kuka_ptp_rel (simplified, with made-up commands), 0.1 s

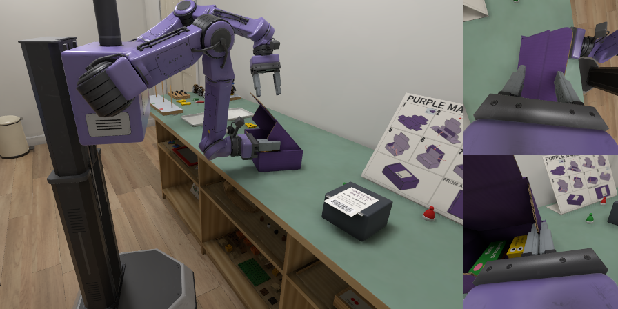R joints 119 -14 19 119 -15 112 134, 540 -100 896, 100 0 -3, 0 -100 1, 6. L joints 130 24 55 88 -18 -67 150, 541 17 1044, 6 -43 -90, -100 0 -7, 60. Torso joints 705. Base. Camera 225 -967 1274, 17 89 -42, 98 -18 1

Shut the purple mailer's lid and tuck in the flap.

R: GRIP(0.0)
L: PTP_REL {A1 0.25, A2 0.59, A3 -0.77, A4 2.15, A5 -1.77, A6 2.68, A7 -0.44}
